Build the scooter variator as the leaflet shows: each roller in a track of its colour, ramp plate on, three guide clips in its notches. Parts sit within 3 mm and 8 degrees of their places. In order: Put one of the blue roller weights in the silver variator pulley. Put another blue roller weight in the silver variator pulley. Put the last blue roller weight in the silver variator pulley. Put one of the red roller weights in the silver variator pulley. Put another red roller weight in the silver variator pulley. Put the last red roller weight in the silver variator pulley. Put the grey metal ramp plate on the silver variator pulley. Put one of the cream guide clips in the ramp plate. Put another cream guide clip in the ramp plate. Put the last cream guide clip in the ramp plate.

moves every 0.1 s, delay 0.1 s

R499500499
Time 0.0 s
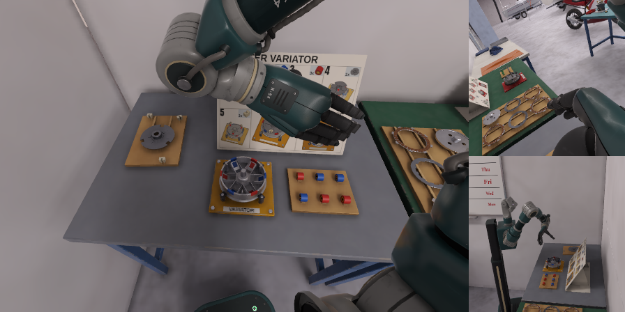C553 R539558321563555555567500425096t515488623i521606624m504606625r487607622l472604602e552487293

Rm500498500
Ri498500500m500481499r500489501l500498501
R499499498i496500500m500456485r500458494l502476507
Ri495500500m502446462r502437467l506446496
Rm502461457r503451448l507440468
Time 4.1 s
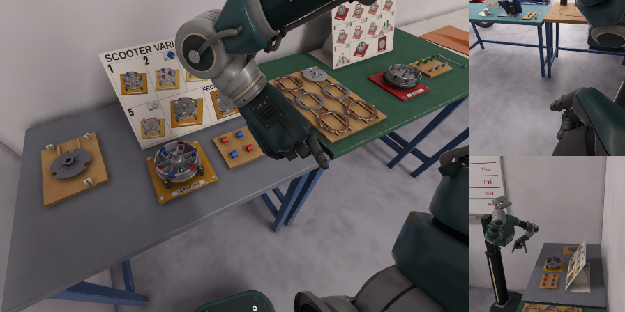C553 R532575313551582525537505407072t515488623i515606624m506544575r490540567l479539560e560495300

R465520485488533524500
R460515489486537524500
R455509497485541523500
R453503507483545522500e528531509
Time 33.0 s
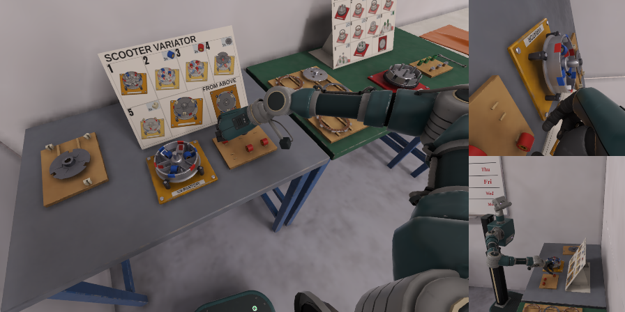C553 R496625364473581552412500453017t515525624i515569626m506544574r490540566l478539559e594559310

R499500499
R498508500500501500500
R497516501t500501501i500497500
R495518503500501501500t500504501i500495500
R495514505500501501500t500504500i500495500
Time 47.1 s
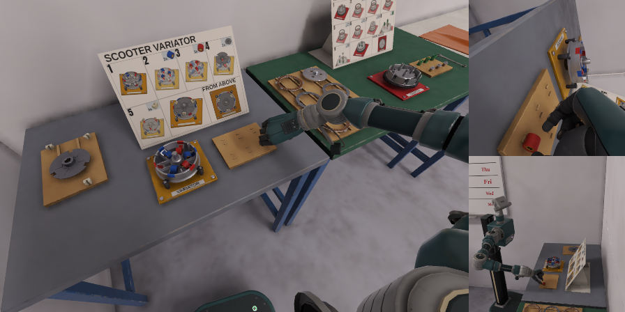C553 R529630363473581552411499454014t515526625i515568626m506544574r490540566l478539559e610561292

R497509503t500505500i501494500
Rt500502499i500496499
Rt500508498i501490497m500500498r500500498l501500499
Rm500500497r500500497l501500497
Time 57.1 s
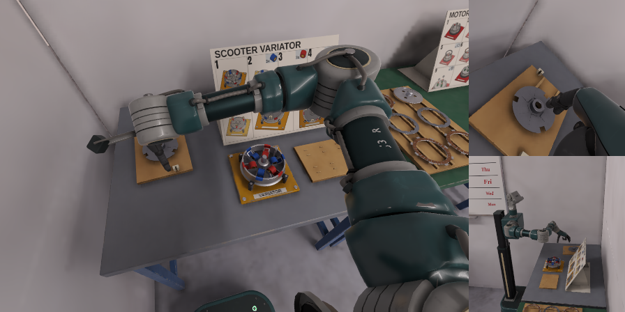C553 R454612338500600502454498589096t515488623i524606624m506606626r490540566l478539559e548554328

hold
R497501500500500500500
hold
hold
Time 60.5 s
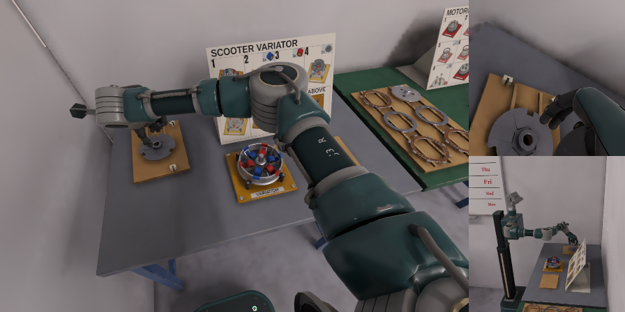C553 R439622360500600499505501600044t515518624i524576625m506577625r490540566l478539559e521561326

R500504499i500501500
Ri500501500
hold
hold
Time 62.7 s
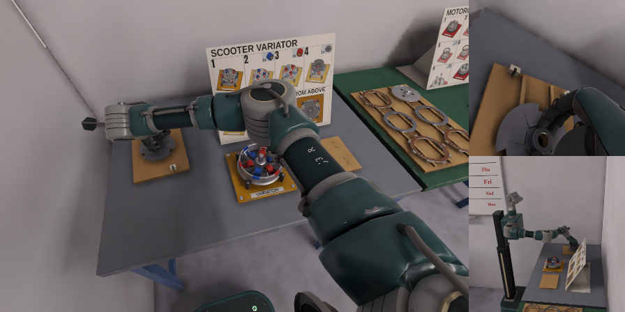C553 R439632362500600500507500600027t515526624i524568626m506568625r490540566l478539559e518567325

Rt502524491i498488496m499490496r500500497l501501497
Rt503526491i498485496m499487495r500500497
Rr500500497l500500498
R500495499t503525491r500500497l500500498e499494500
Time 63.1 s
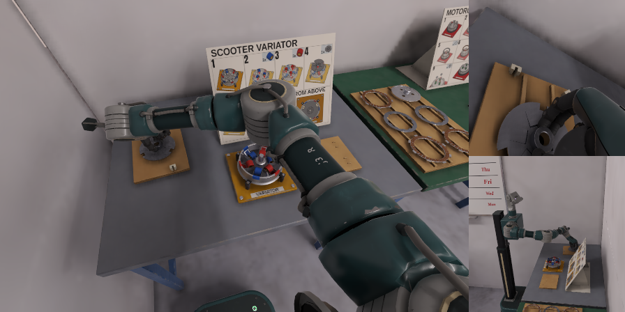C553 R439633361500600500506500600023t515529623i524567625m505567624r490540562l479540556e518567325

R500485499m500488496r500500497l500500498
R505472498500498500500
R514462495500495500500r500501498l500501498
R528461492500490500500
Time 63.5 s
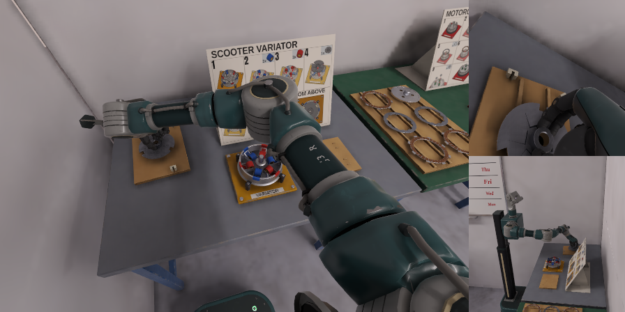C553 R439629361500600500506500600023t515529624i524567625m505566624r490540559l479540554e520565325

R541470488500485500500t502524492i498487496m500489496r500501498l500501498e557481509
R550481486500481500500e566483506
R553486486500480500500t502523492r499501499l500501499
R553488485500480500500t502522492m500490496
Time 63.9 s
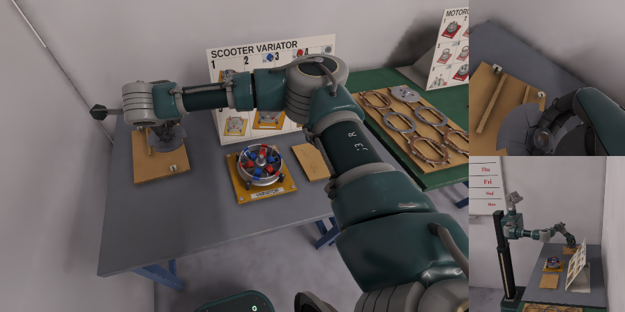C553 R454616357500600500487500599023t515529624i524567625m505567625r491541557l478541551e540557328

R552489485500480499500t502522493i498488497r499502499
R552490485500480499500e568493482
R552492485499480499500e568494476
R553495485499480500500e565496470
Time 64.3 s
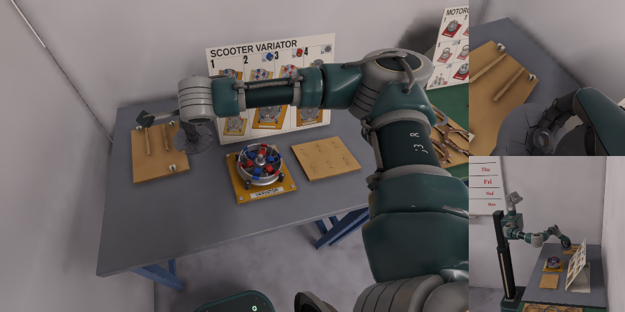C553 R475612352500600501460499592023t515528624i523567625m505567625r490543556l478542551e568554324

R552498485500480500500t502521493e562499465
R552499486500480500500
R552502485499480499500t501520493
R552502486500480499500m501491497
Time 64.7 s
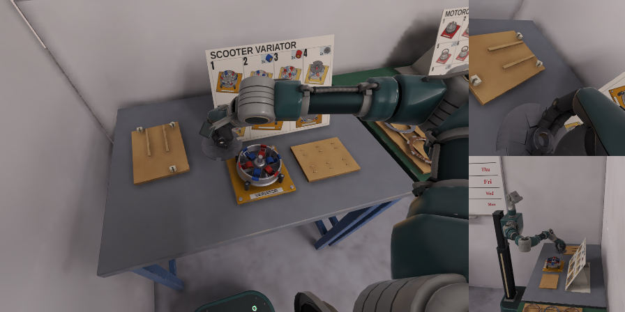C553 R496612346500600501436499577023t515528624i523567625m505567625r490543556l478542551e593554310

R551502486500480500500
R543503488500483500500
R530506491500488500500
R516506495500493499500
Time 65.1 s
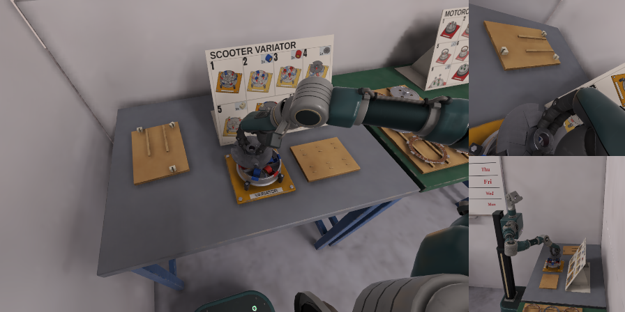C553 R516613341500600501418499557024t514528624i523567625m507567625r490543556l478542551e610555292

R506504498
hold
hold
hold
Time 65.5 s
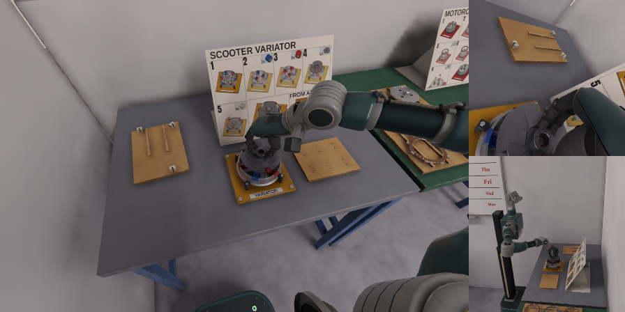C553 R521615340500600501415500552024t514528624i523567625m507567625r490543556l478542551e613555289

R500500498499501502500
R500502498499502503500t503520494i499489497m499490496
R501506498
R500509498
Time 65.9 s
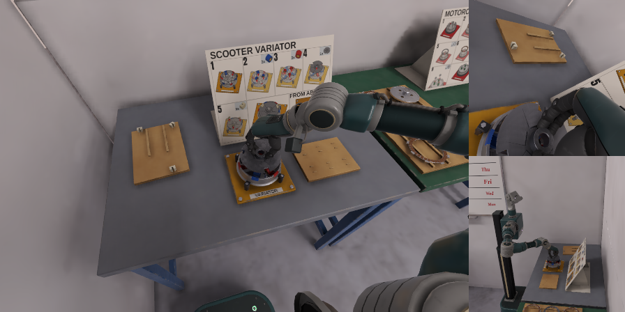C553 R521616340498600499415498553023t514528624i524567625m506567625r490543556l478542551e613556288

R499511498500501500500
R499511498
R499510498
R499507498
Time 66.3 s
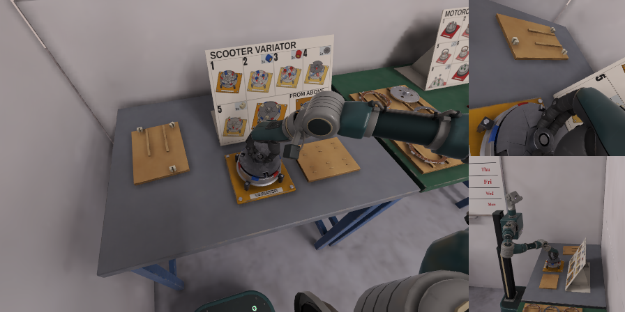C553 R521621340497600499416498554023t514528624i524567625m506567625r490543556l478542551e613557288

hold
hold
R499499498
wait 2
R499500498t502510497i499494498m500495498
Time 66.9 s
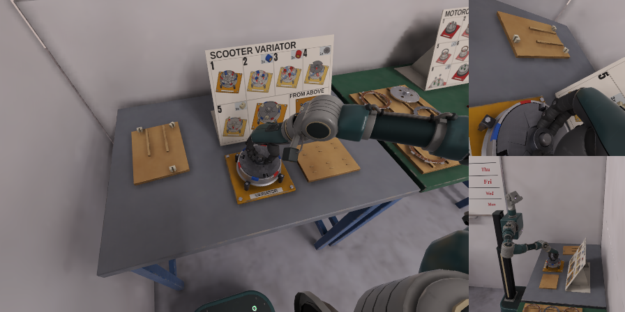C553 R521623340497600499416498554023t514528624i524567625m506567625r490543556l478542551e613557288

Rt500499500i500499500m500499500
Ri500501500m500501500
Rt500499500i500502500m500501500
Rt500499500i500502500m500502500
Rt500498500i500503500m500502500
Rt501493500i500506500m500507500r500499504l501498502
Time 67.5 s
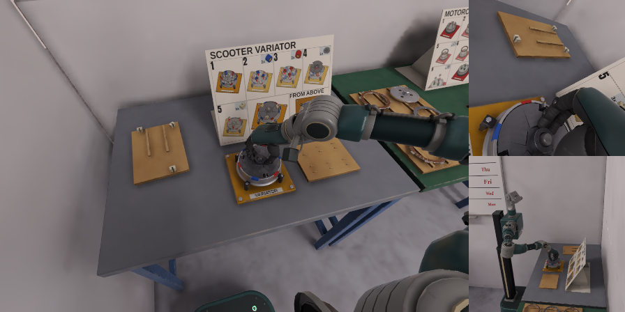C553 R521623340497600499416498554029t514526624i524569626m506570625r490543556l478542551e613557288

Rl500499503
Rm501503500r500498507l501498506
Rl500499504
R499494499r500501503l500500502
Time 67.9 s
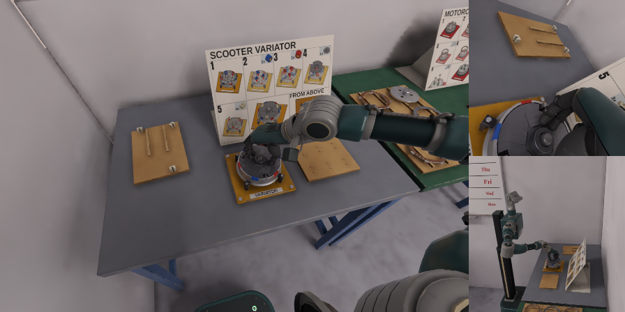C553 R521623340497600499416498554041t515519624i524575626m506576625r490541562l479540556e613557288

R499484499r500500502l500500502
R500476499i499500500r500500502l501499502
R500475499r500499502l501499502
R499481499
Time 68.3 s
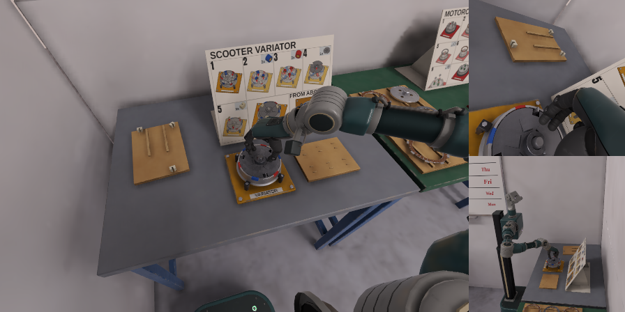C553 R521616340497600499416498554041t515519624i524575625m507575625r490541565l479539558e613556288

R499490498l500500501
hold
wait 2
Rt500499501i500501501m500499500
Rt500492502i499509502m499491497
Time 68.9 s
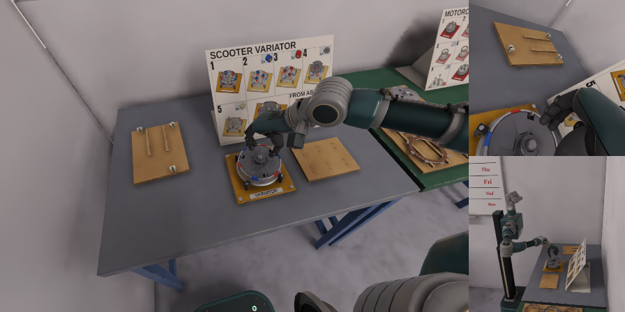C553 R521613340497600499416498554041t515519624i523575626m507575625r490540566l478539560e614556287

Rt500482502i496518501m498476479
Rt500475499i495525498m499471459
Rt500478497i494519497m501481460
Ri495511497m501494477
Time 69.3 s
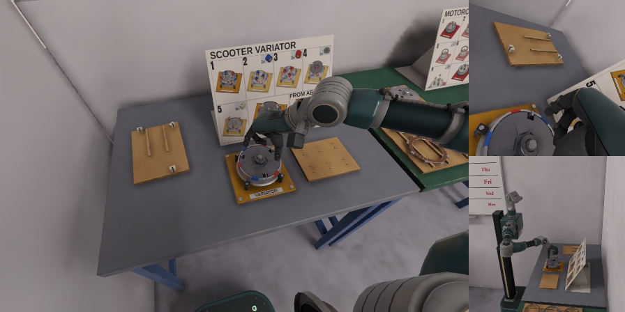C553 R521613340497600499416498554060t515497625i519599626m505546592r490540566l478539560e614556287

Rm501498492
Rm500500495
hold
R494499499501498500500t500509501i500495501m500501497e498506503
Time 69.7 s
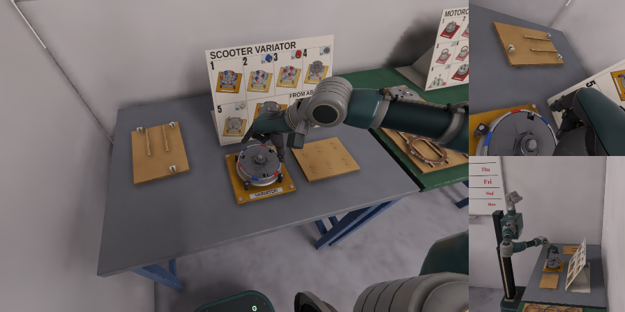C553 R521613340497600499416498554071t515488623i515605624m506543576r490540566l478539560e614556287

R484499499503494500500t500515501i500489501
R473499498504489499500t500514501i500488501
R463498498506485499500t500512500i500488500
R458499497507483499500t500512500i500487500
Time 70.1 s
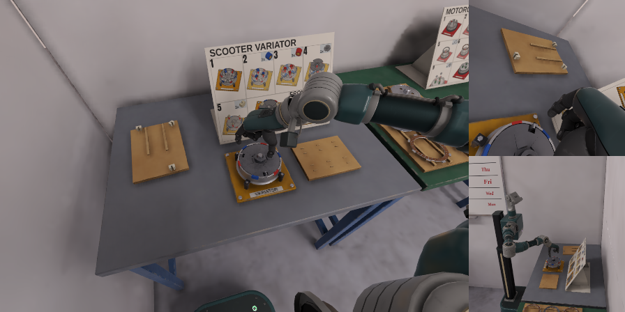C553 R514611340498600503411497545050t515503625i515593625m506544574r490540566l478539560e611555291

R456499497508483499500t500513500i500488500
R457499498508483499500t500512500i500488500e473498530
R457501498507483499500t500510500i500488500e471499529
R457503497507482499500t500501500i500496500e469501528
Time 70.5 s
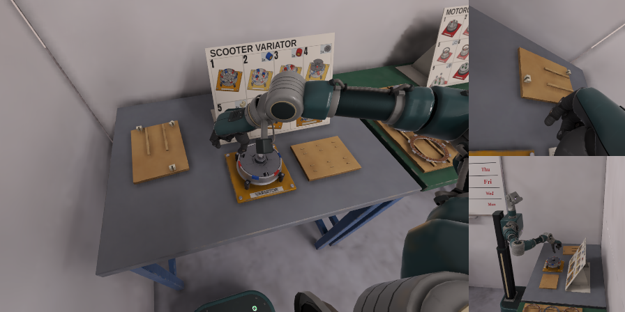C553 R497611340498599513403495522027t515518625i515577625m506544574r490540566l478539560e601556304

R457505497507482499500t501505499i501492499m500500499r500500499l501500499e468502526
R457506498508482500500t501500500i500498500m500499500r500500501l501500500e466502524
R457508498508483500500t500504500i500497500m500500501r500500501
R458511497507483499500t500508499i500493499m500500499r500500499l500501500
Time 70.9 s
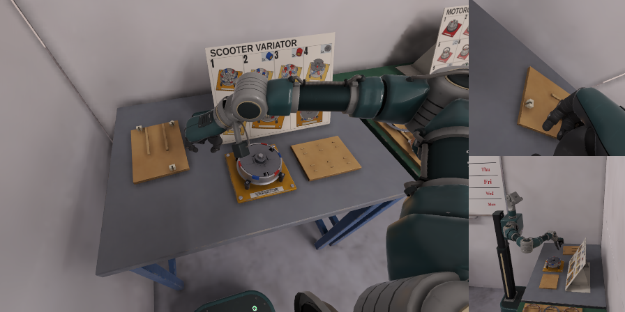C553 R479613340494597522400495496020t515522624i516570625m506543574r490540566l479539559e587555315

R457511497507483499500t500501500i500499500m500501500r501500500
R458514498507483500500t500505499i500496499r500500499
R460517498507483500500t500498501i500503501m500500501r500500501l500500501
R470520498506487500500
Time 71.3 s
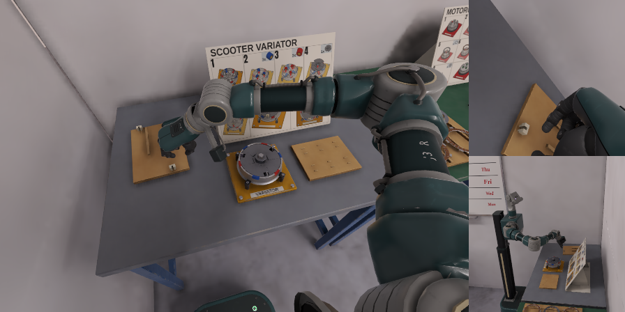C553 R463618340489595529404498472013t515527624i516566625m506544574r490540565l479540559e572558323

R483521498504493500500e481508505
R494517499t500499500i499501500e492505502
R499508499e499504500
R500502499500500500500
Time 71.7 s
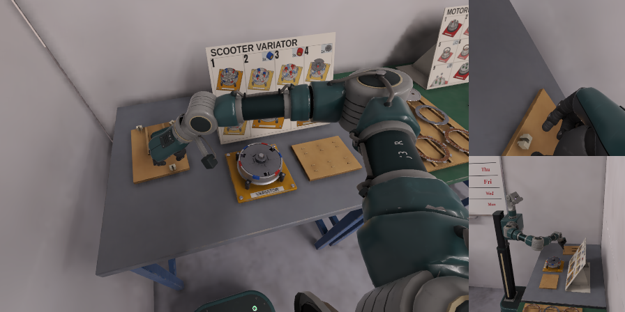C553 R456625340487594532407499463017t515525625i515569626m506544574r490540566l479539560e563561325

hold
hold
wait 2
R499505498
R498510498
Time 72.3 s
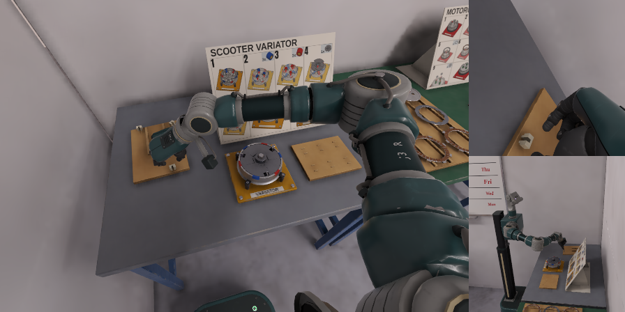C553 R456626340487594532407499463017t515525625i515569625m506544574r490540566l479539560e563563325

R497515498
R497515500t500504500i500497500
R498513501t500506500i500495500
R498510501i500494500
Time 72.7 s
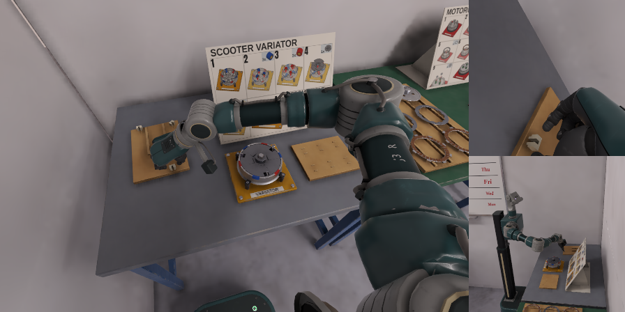C553 R456631340487594532407500463016t515525625i515569626m506544574r490540566l479539560e562566325

R499506500t500505500i500494500
Rt500503499i500497499l500500499
Rt500509497i501491497m500500498r500500498l500500498
Rt501512496i502488496m500500497r500500497l501500497
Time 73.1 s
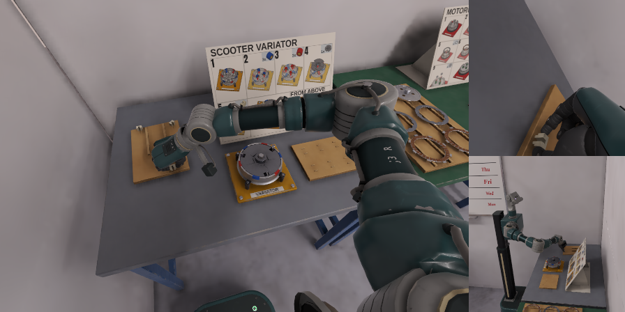C553 R455634340487594532407499463007t515531624i515563626m506544574r490540566l479539560e561567325

R499499499t501515496i502486496m500500497r500500497
R499494499t502518494i503482494m500500497r500500497l501501497
R499485499t502517494i503483494m500500497r500500497
R503474498t502515495i503485495m500500497r500500497l500500498
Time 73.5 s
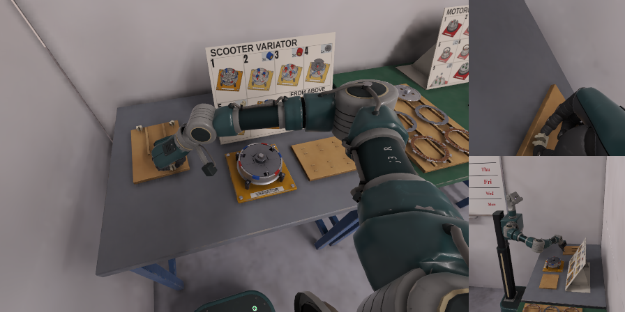C553 R455633340487594532407499463004t515533624i515561625m506544571r490540563l479540556e561567325

R510464496t501513496i502487496m500500497r500500497l500500498e511478499
R522464494499501499500t501511497i501488496m500500497l500500498e522479495
R535470492499502499500t501510497i501489496m500500497r500501497l500501498e535483489
R545479489500503500500t501509497i502490497m500500497l500501498e545488483
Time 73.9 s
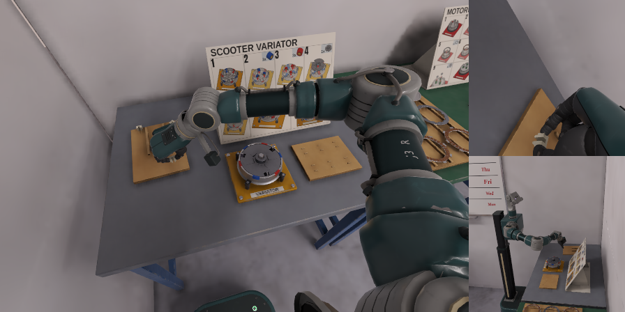C553 R460620339487594532407500463004t515533624i515561625m507544567r490540559l479540554e567560324

R550483488500503500500i501491497m500500497
R552487488500503499500t501509498m500501498r499501499l500501499
R552489489500503499500
R552493488500503500500t501510497m500501499r500501499
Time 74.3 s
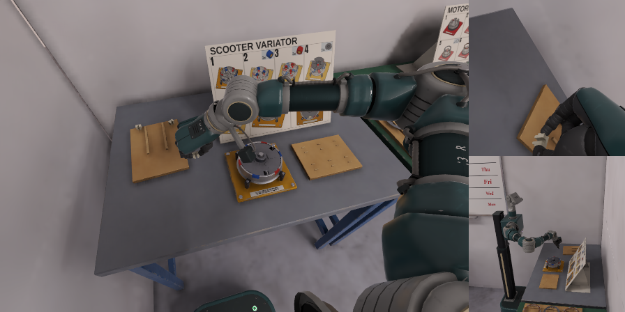C553 R479612335489594532405500467005t515533624i515561625m507544563r490541557l478541552e586555316

R553495488499503500500r500501499e548499459
R554498487499503499500t501509497e544498456
R553500488499503499500r500501499
R552504488500503499500
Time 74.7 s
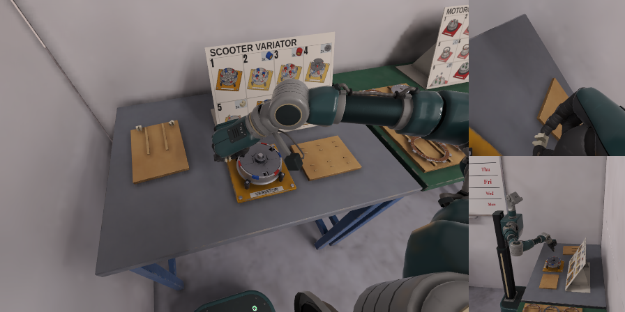C553 R501611331490594533404499471005t515533624i515561625m507545563r490542556l478542551e605556300

R552504489500503499500t501510497i501490497
R542507490
R525512494t502511497i502489497
R509513498
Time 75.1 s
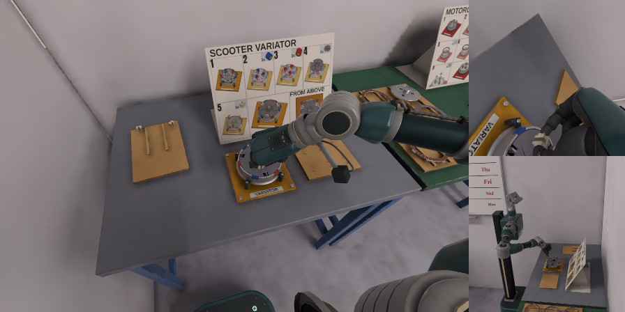C553 R521613327491594533403500475005t515533624i515561625m507545563r490543556l478542551e617557280

R502508500t501511497
R500502499500501500500t500510497i501490497
Rt500509497i501491497
Rt501509498
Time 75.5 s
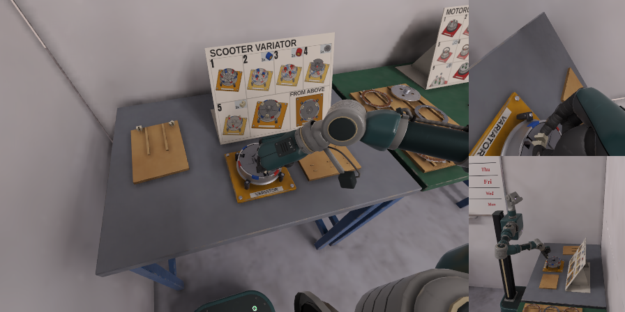C553 R524616326492594533403500475005t516533624i516561625m507545562r490543556l478542551e619557277

Rt501508498i501492498
R499501500500500501500
R499502501501500503500
R500503500t501507498
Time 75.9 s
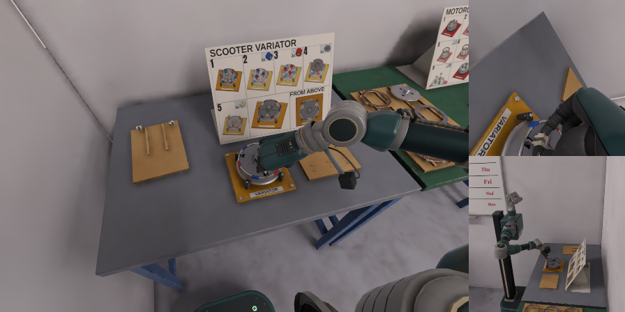C553 R524616326491594533403499476006t515533624i515561625m507545562r490543556l478542551e619557277

R500504499i501493498
R499504499t501506498i501494498m500500501r500500501
R499505499m500499502
R499504498t501505499r500500501l501499501
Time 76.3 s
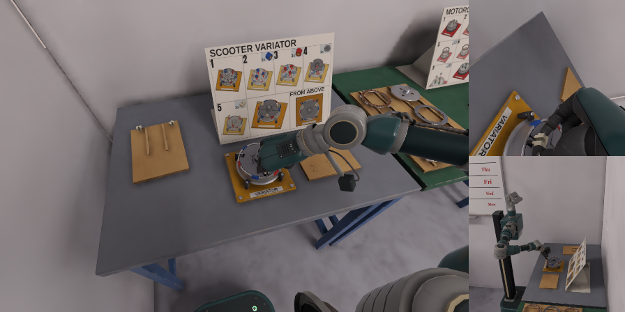C553 R524618327489594533403497476006t516533624i515561625m507545563r490543556l478542551e619557277

R499503498t500508498i501492498
R499502498t500510497i501490497
R499502498m500501499r500500499l500500499
R499502498l500501499
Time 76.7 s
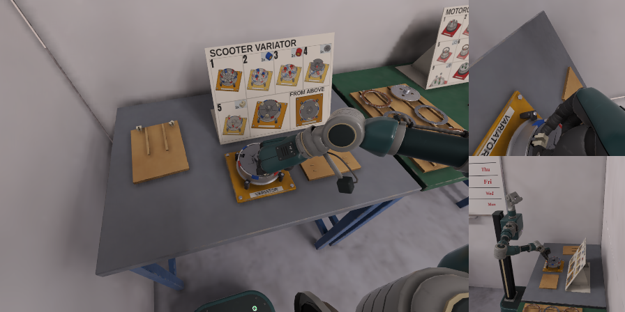C553 R524620327489594533403497476005t515533624i515561625m507544564r490543557l479541552e619557277

R499502498t501509498
R499502499
R499502499
Rt501508498i501492498
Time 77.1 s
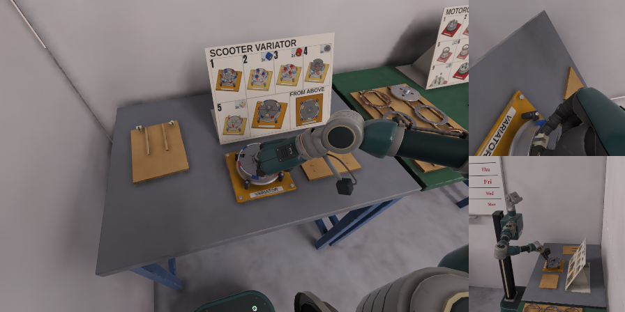C553 R524621327489594533403497476005t515533624i515561625m507545563r490543556l478542551e619558277

Rt501507498
Ri501493498
Rt501506498
Rt502505499i501494498m500499501r499500501l500499501
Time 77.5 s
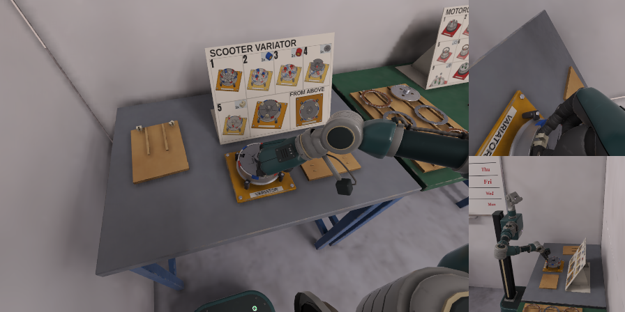C553 R524621327489594533403497476005t515533624i515562625m507545563r490543556l478542551e619558277

Rm500499502
R499500499500500501500t501506498r500500502
Rt501507498i501492498r500500501
R499501499t501508498m500501499r500500499
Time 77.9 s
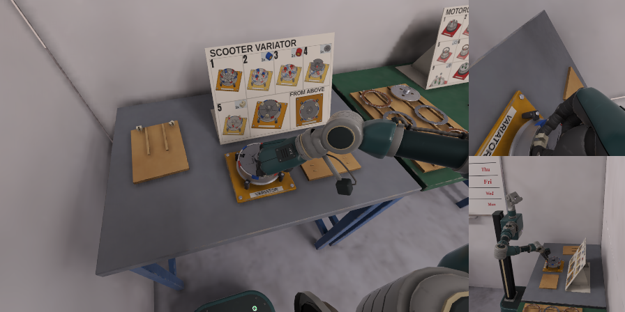C553 R524621327488594533403497476005t515533624i515561625m507544565r490542558l478541552e619558277

Rt501509498i501491498
Ri501491497l500501499
Rm500500499r500501499
Rt501507498i501493498
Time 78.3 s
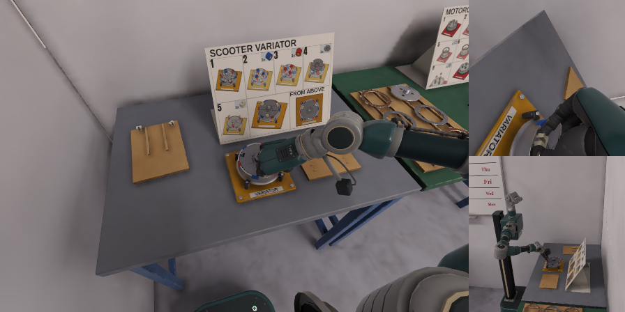C553 R524621327488594533403496476005t515533624i515561625m507545564r490542557l478542551e619558277

Rt501504499i501497499
Rt500501500i500500501m500500501r500499500l500499501
Rt500499500i500501500
Rt500498500i499501500
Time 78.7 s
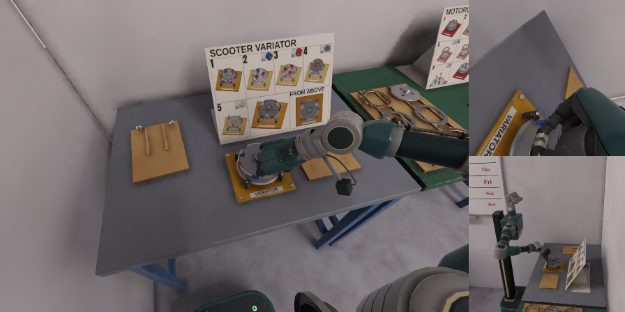C553 R524621327488594533403496476007t515532624i515563626m507545563r490543556l478541552e619558277

Rt500498500i499502499
Rt501497500i500503500
Rt500492500i500506500m500500502r500499504l501499502
Rt500491500m500497504l501498503
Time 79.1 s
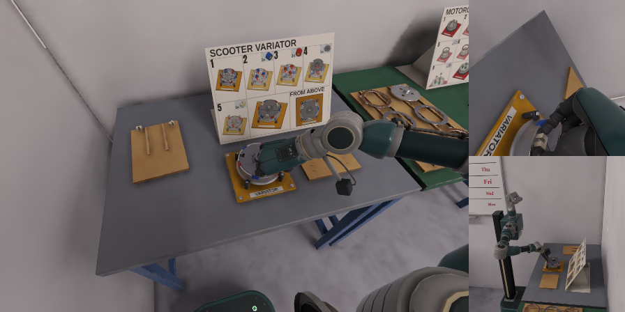C553 R524621327488594533403496476010t515530624i515565625m507545564r490542557l477541552e619558277

Rt501491500m500498505r500497504l501499505
Rt501494500m499500506r500499505
R499500498t501495500m499501506l501500504
Rm500501504r500501503l500500502
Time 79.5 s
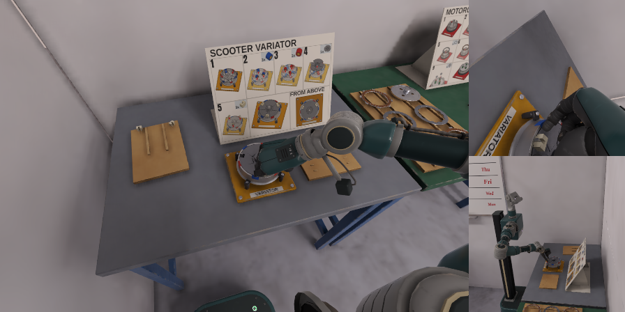C553 R524621327488594533403496476019t514522624i515570626m506543571r490540563l478539557e619558277

R499494498t502497501r500500502l500500502
R498484499t502498501i500499500m500500501
R489477505498504501500t501505500i500494499m499500500l501500500
R475478513494509503500t500512498i501489497m500500497r500500497l501500497
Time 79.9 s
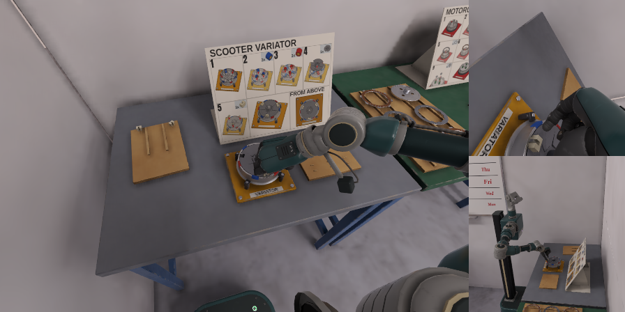C553 R523617327488594533403496476022t515520624i515569626m506543574r490540566l478539560e619557276

R464486520491514505500t500502500i500501500m500500501r500500501l501500500
R459493523490516506500t500499501r500500501l500500501e478497540
R458496523490516506500m500500502
R458497523490516506500
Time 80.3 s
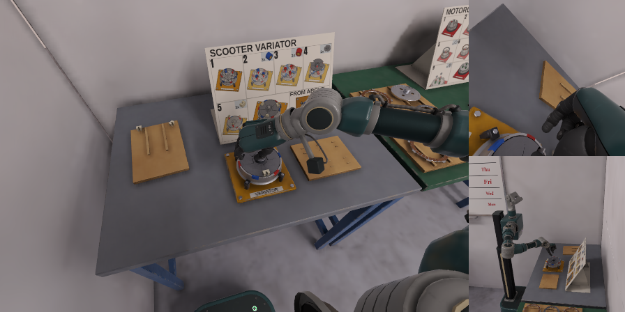C553 R510613335488596523401488496016t515524624i515568625m506543574r490540566l479539559e613557289

R458498523489516506500
R459499523489517506500
R459499523490517506500
R459499522490517506500
